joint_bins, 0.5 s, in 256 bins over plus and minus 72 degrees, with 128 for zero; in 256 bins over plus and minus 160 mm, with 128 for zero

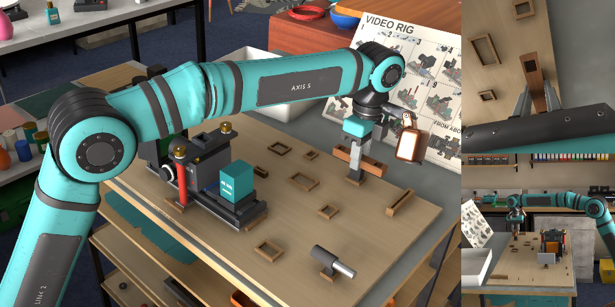R joints 37 22 72 0 85 70, 718 -493 66, 0 0 -100, 96 -29 0, 23. Base. Camera -151 -637 665, 73 39 -57, 47 -88 -1

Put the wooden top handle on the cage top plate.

124 114 134 128 136 132 0 128 128 128
